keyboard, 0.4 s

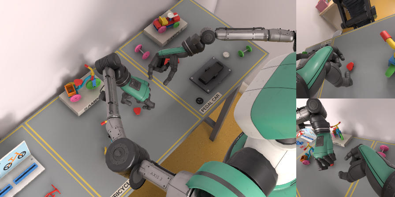R 108 1193 792, -30 62 -72, -91 5 42, 25, tips 15 19 125, 15 74 125, 7 44 74, -10 40 66, -21 39 60. L 37 1248 709, 0 100 0, -97 0 25, 23, tips 17 -20 106, 16 -74 108, 7 -43 74, -10 -40 66, -22 -39 59. Base. Camera 1277, 5 86 51, 100 -6 0

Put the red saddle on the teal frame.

L> d1 f19 e1 x1
